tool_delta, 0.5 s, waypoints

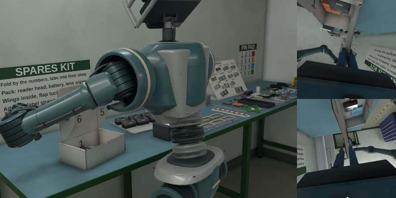R -238 260 1440, -49 57 -66, 80 -1 -60, 15. L -355 362 1277, 57 31 76, -80 1 60, 8. Base. Camera 1346, 0 22 98, 100 2 0

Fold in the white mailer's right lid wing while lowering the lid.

R586475492500519498500 L500500500499500500493 B500500500
